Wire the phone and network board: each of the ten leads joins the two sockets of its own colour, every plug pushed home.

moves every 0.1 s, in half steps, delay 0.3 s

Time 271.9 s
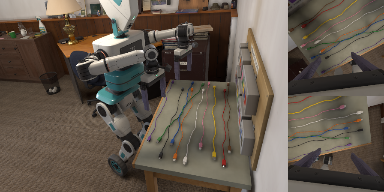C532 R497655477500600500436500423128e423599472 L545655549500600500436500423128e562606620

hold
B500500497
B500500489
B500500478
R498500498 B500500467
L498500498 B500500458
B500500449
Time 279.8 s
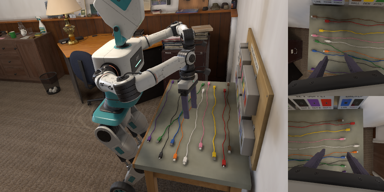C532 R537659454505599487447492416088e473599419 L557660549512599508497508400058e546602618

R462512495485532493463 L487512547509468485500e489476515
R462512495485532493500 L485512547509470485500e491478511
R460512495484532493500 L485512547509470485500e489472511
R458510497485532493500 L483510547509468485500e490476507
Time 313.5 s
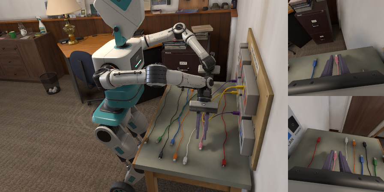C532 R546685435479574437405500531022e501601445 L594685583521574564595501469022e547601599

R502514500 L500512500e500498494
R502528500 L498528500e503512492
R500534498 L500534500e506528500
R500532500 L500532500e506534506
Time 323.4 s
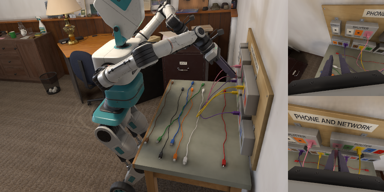C532 R594629480563575479469500405014e492580447 L575623554567574507510500401025e528571623

R500500498
hold
hold
hold
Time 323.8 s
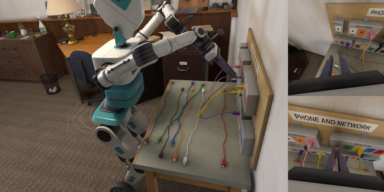C532 R594629479563574479469500405014e492579447 L574623555566574508513500401025e527570625

hold
R504500500
R508500497
R510500497
R510500499
R508500499
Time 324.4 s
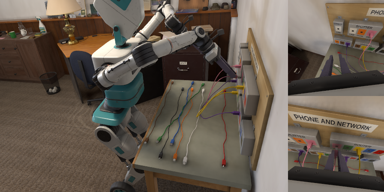C532 R595629479563574479469500405014e492579447 L574623555566574509513500401025e527570625

R508500497
R510500495
R510500495
R512500495
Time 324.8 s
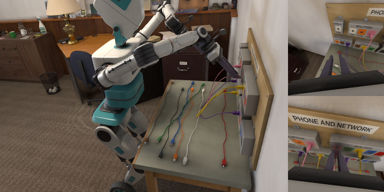C532 R597629479563574479469500405014e493580448 L574623555566574509513500401025e527570625

R514500495
R516500495
R518500495
R520500493500500496500
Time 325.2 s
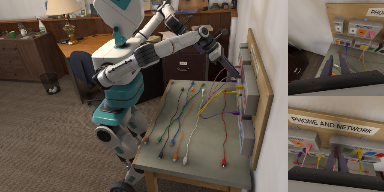C532 R598629478563575479469500405014e494580449 L574623555566574509513500401025e527570625

R524500492
R527500490
R527500490
R526500492
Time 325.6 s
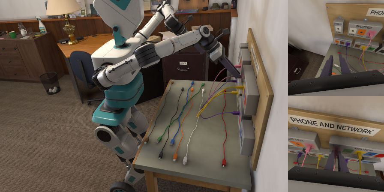C532 R599629478562576479469500405014e495581450 L574623555566574509513500401025e527570625

hold
hold
R514500495
R504500498500500494511
R502500500
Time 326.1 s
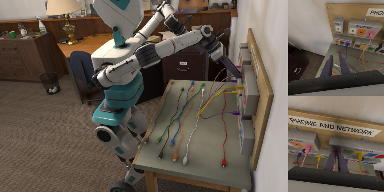C532 R600629478562576479469499405014e496581451 L574623555567574508513500401025e527570625

hold
hold
hold
hold
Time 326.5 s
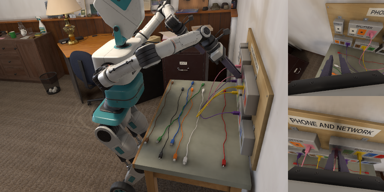C532 R600629478563575479469499405014e495581450 L575623555566574509513500401025e527570625

R496496500 L500502500500500500497
R472476508 L503508508500494500500
R445456516500502500500 L503518518500488500500
R425452511500508500500 L502526524500484500500
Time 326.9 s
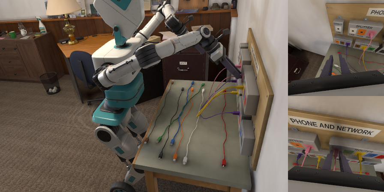C532 R600629478563574479469500405025e495581449 L574623555566574509513500401025e527570625

R416464500500516500497 L502530530500478500500
R422488479500528500500e463468492 L502534532502476500500
R431508462500536502500e474476498 L500536532502476500500
R437518458500538502500e482484497 L500538534500474500500
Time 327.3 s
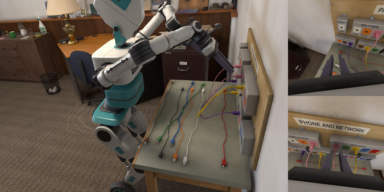C532 R589621480563574478467500406025e489575447 L575627559565575514521500402022e528571624

R437520458500538502500e486488497 L498536532500474500500
R437524460500538502500e488490499 L496536532500476500500
R437528460500538502500 L496536532500476500500
R441534462500538500500 L496536532500476500500
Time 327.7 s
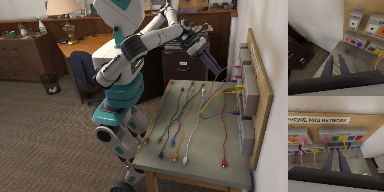C532 R573621473556574463445500416022e482570445 L575635566561574526539500408022e530573622

R441540462500538500500 L494536530500476500500
R441544464500538502500 L494536528500474500500
R442546466500538502500 L494536528500474500500
R446552468500538502500 L492538529500476500500
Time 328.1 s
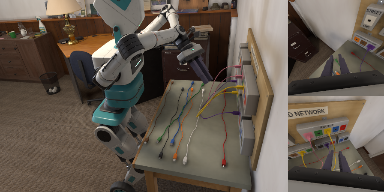C532 R559627465544574449423501436022e480569444 L574643573556574537556500417022e533575621

R448558467500538502500 L490536527500476500500
R450566469500538500500e516516499 L490536527500476500500
R452570471500538500500e518518499 L490536525500476500500
R450568475500538500500 L490536525500476500500
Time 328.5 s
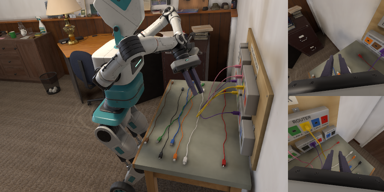C532 R545639456524574438407500464022e482572442 L573653581546574549572500431022e536580619

R446564478500538502500 L490536525500474500500
R443556482500536502500 L487538523500474500500e509514491
R439548486502536500500 L485544521500476500500
R437546488502538500500 L487550517500480500500
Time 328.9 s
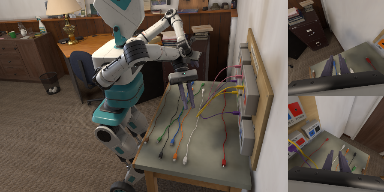C532 R535653450508574433401500489022e485575442 L571660586538574556583500444022e538583618

R439550492500536500500 L491558515500484502500
R452564495500530500500 L495560508500490500500
R466578496500522500500 L498556504
R482576497e524536504 L500548500
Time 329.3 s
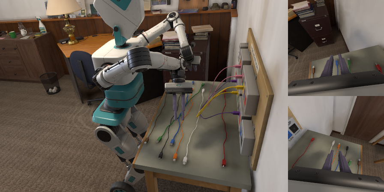C532 R520666447486574435402500521022e487582439 L567671591526574562592500462022e542589615

R494564500500502500500 L500538500498500500500
R500536502 L500520500
hold
R500500500502500500500
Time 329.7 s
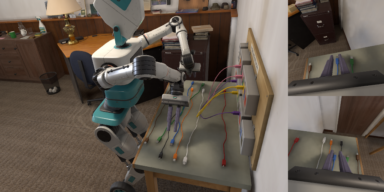C532 R514680446477574437406500534022e491588439 L567682591524574563594500465022e544594614

hold
R500502500 L500502500
R500514500 L500514500
R500526500 L500526500
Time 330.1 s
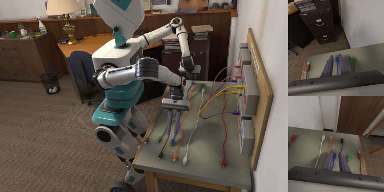C532 R514685446477574437406500534022e493591439 L567684592524574563594500465022e545596613

R502532500 L500532500
R502532500 L500532500
R500528500 L500530500
R500524500e506524496 L500524500
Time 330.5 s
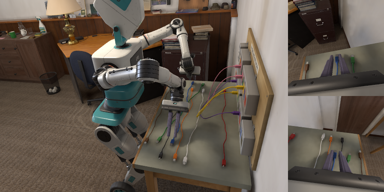C532 R514688446477574437406500534022e494593439 L567687591524574563594500465022e545597613

R500514500 L500514500
hold
hold
R500498500500500500478 L500500500500500500478
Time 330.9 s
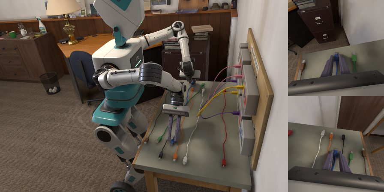C532 R514694446477574437406500534022e496598439 L567694592524574563594500465022e547601611

hold
R500500500
hold
hold
hold
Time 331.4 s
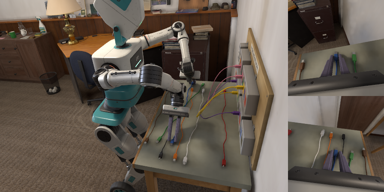C532 R514694446477574437406500534022e496598439 L567695591524574563594500465022e547602611

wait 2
R500480502 L502478496
R500460506 L503456492500502500500
R497452510500502500500 L511448489500506500500e490464501
R491452515500506500500 L521450485500512500500
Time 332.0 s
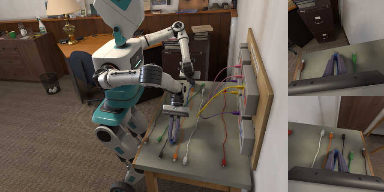C532 R514694446477574437406500534014e496598439 L567694591524574563594500465014e547602611

R485458519500508500500 L533458478500516500500
R480466523500510502500 L544466475502520500500
R478478526500512502500 L556480474502524500500
R474490528498514500500 L562494472500528500500
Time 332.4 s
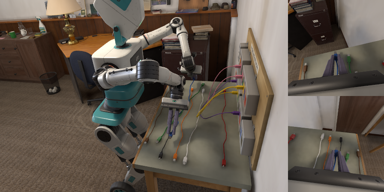C532 R512683449476575438407500536014e493593439 L571683588528574561591500459014e545595612

R472496530500516500500 L562500470498530500500
R472500530500514500500 L562500468500530500500
R472502528500514500500 L562500466500528500500
R472502528500514502500 L562502466500528498500e506520504
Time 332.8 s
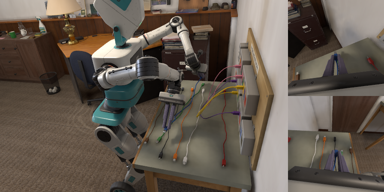C532 R507679455470574440411500545014e493590440 L583679582538574555582501442014e544593610

R472508530500514502500 L560506468498530498500e507524508
R472518528500514500500 L556516470498528500500e506520502
R477532520502512500500 L547528477500520500500
R483544511502508500500 L535542484500514498500
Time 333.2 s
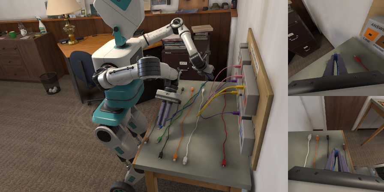C532 R501680461463574444416500555014e495591442 L597680575550574545567501426014e545595609

R488546507 L523548490500512498500
R492542505500502500500 L518544495500508500500e506534504
R496534500 L510536497498504500500e506534504
R498524498500502500510 L504528500498502500510e504526504
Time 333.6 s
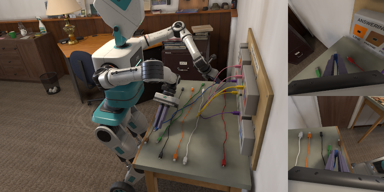C532 R496688465459574447421500561014e498595443 L606687570556574538556501417014e547601607

R500512498500500498508 L502512500500500500508e502518504
R500504500 Le500506502
hold
L498500500
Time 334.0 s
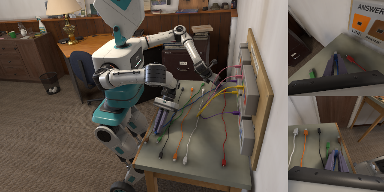C532 R495694465458574447421500562014e500600444 L608694570557574536553500415014e548607608

hold
hold
hold
R500486500 L500476500
